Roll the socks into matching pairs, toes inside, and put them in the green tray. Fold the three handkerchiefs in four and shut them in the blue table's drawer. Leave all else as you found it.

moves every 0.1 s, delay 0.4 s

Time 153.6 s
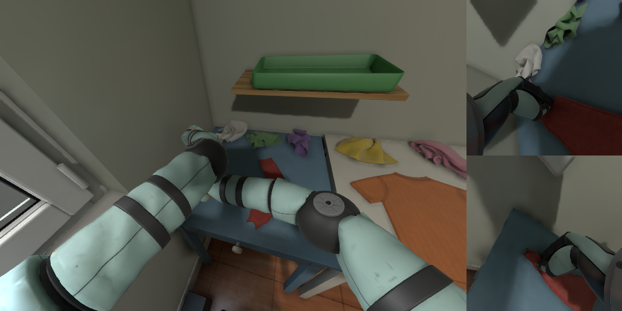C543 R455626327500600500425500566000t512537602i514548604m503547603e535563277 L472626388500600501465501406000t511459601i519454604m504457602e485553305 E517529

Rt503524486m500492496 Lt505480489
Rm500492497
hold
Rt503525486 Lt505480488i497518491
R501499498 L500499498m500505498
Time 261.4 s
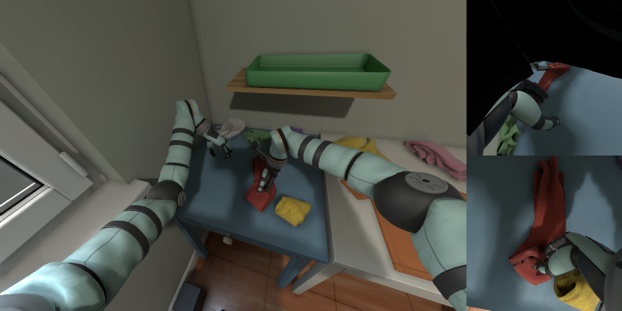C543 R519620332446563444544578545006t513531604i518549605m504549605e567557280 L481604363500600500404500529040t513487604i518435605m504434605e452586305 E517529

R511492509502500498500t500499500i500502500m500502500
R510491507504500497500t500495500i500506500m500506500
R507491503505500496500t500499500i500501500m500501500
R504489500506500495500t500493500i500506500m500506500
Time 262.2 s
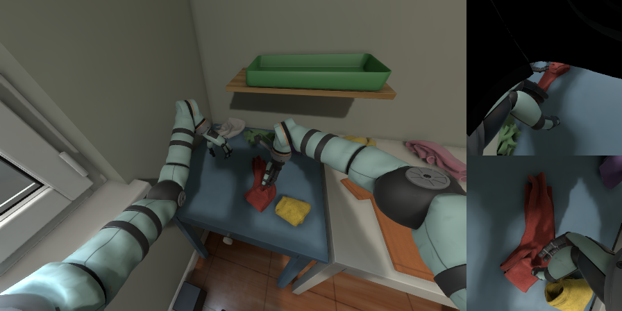C543 R524616337450569448548572550024t512521605i518558605m503558605e568553281 L481604363500600500404500529040t513487604i518435605m504434605e452586305 E517529

R499489496508500492500t500499500i500501500m500501500
R499492497506500494500t500494500i500506500m500506500
R499494497504500497500t500494500i500506500m500505500
R500496498i500505500
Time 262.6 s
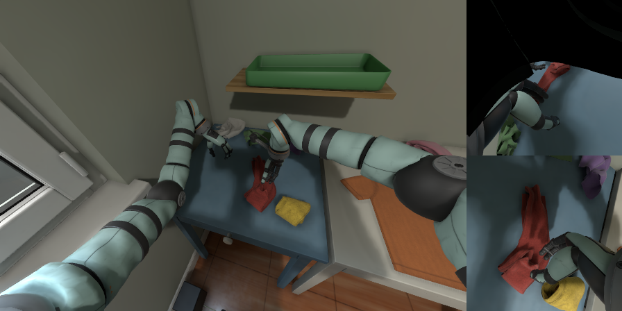C543 R523612337459580457555560558033t512517605i518562605m503562606e571547280 L481604363500600500404500529040t513487604i518435605m504434605e452586305 E517529

R501497499500500499500
hold
hold
R499499496502500499500
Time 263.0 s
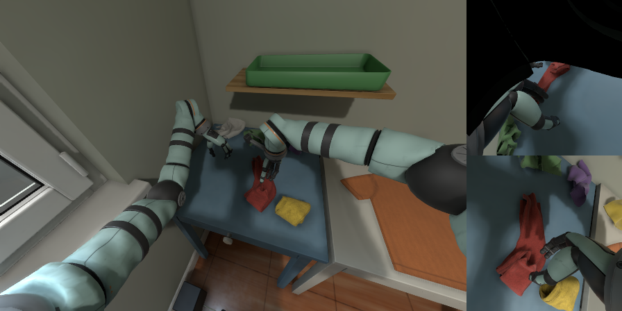C543 R523609336465586464560550562045t512511605i518568605m503568606e572544280 L481604363500600500404500529040t513487604i518435605m504434605e452586305 E517529

R497500494504500497500i500501500m500501500
R494501491507500494500
R491503489509500491500
R490505487510500489500e491498501
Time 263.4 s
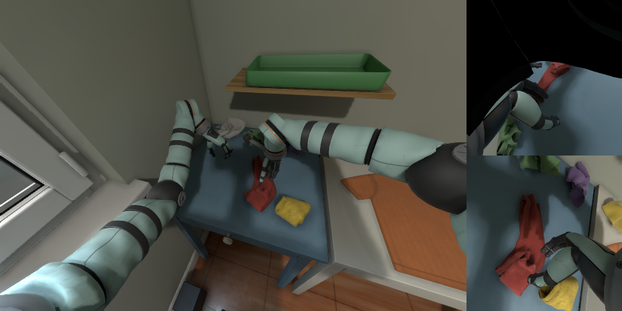C543 R523609336466587464560550562048t512509605i518569605m503569606e572543280 L481604363500600500404500529040t513487604i518435605m504434605e452586305 E517529

R488505486512500488500t501499500m500501500
R488506485513500488500
R489507485513500488500i500501500
R490507487512500488500t500499500
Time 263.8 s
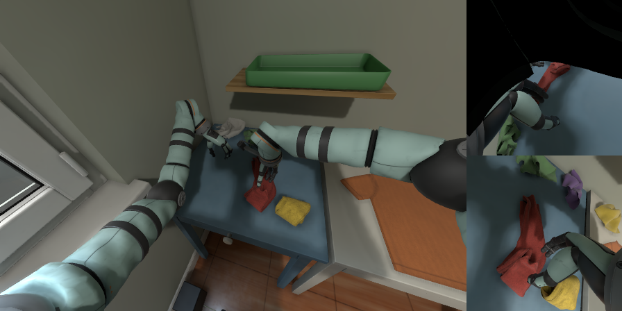C543 R521611334474592473564538567049t512509605i518570605m503570606e571541280 L481604363500600500404500529040t513487604i518435605m504434605e452586305 E517529

R491507489511499489500
R493508491510499491500
R495508494508500492500m500501500
R497509495506501493500
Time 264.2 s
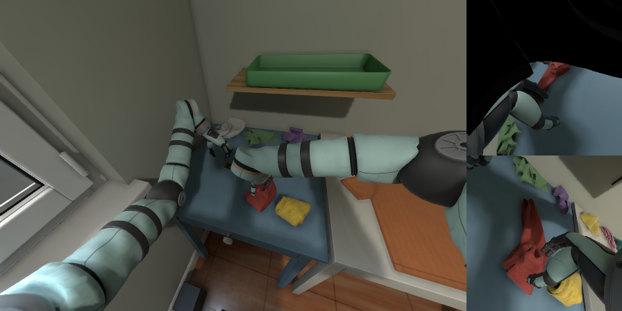C543 R516615328493600493569509572050t513508605i518571605m503571605e561538281 L481604363500600500404500529040t513487604i518435605m504434605e452586305 E517529

R498510496505500495500
R499510497505500496500
R500508497503500497500
R500506498
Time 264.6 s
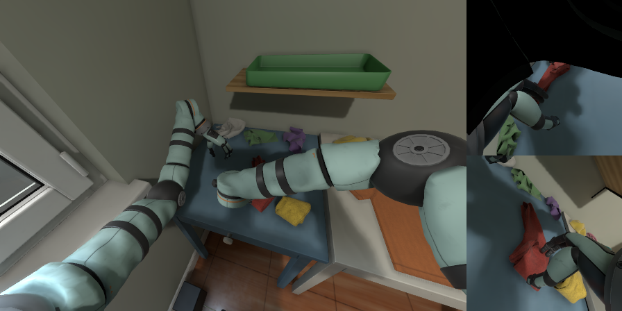C543 R513619325507599507569490572051t513508605i518571605m503571605e552539281 L481604363500600500404500529040t513487604i518435605m504434605e452586305 E517529

R501505499498500502500t500501500m500499500
R501504500496500505500i500499500
R502502500495500506500t500502500i500498500m500498500
R502500500495500505500t500506500i500496500
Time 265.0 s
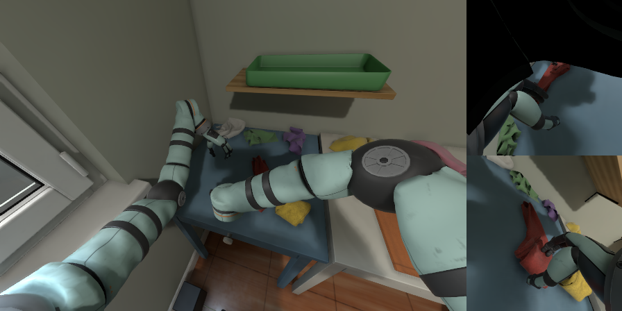C543 R513623325513598513568482571052t513507605i518571605m503572605e548542281 L481604363500600500404500529040t513487604i518435605m504434605e452586305 E517529

R502500500495500504500t500502500i500498500m500498500
R502500500496500504500t500505500i500496500m500498500
R502500500497500503500t500513498i500490499m500494499
R502500500498500502500t500502500i500496500m500496500
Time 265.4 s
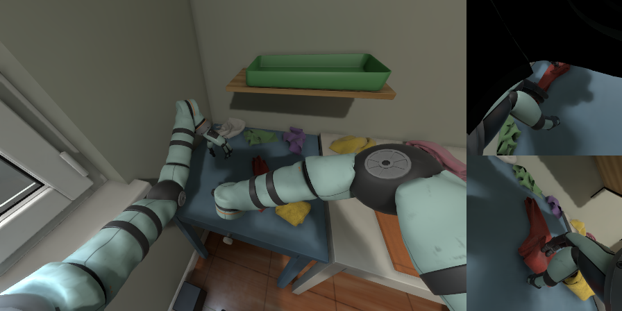C543 R513625325506600507569491572049t513509605i518570605m503571605e553543281 L481604363500600500404500529040t513487604i518435605m504434605e452586305 E517529

R502500500498500502500t500510498i500492499m500495499
R503499501497500503500t501519495i499485498m500492499
R503499501497500503500t503529490i499479495m500489497
R503499501497500503500t503525491i499481495m500489498
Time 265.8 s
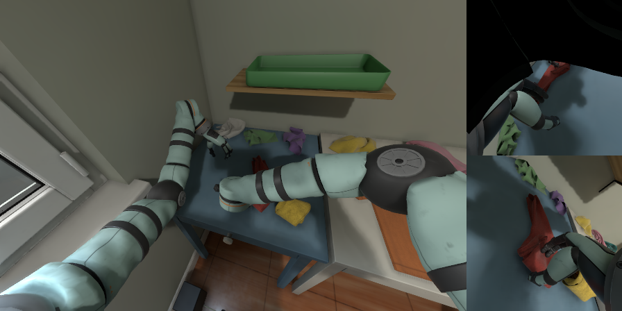C543 R513625326502600502569497572041t513514604i518568605m503569605e555544282 L481604363500600500404500529040t513487604i518435605m504434605e452586305 E517529

R503499501497500503500t501513496m500492499
R503498501495500505500t500504500i500493499m500497501
R503497501493500507500t500501501i500495500
R504497502492500508500t500498501i500497500m500501501
